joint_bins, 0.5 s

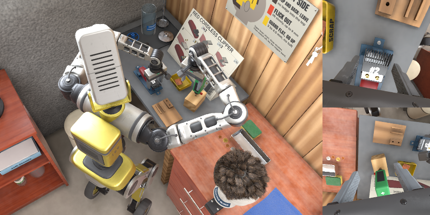R joints 125 46 -99 108 -62 98 -113, 380 -181 280, 0 0 -100, 9 100 0, 72. L joints 95 19 -106 94 94 -76 -40, 432 36 57, 0 0 -100, -91 41 0, 68. Torso joints 363. Base. Camera -422 -445 1383, 47 24 -85, 52 -85 5

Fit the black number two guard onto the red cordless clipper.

128 128 128 128 128 128 128 167 157 141 145 129 156 101 113 157 128 128 128 128
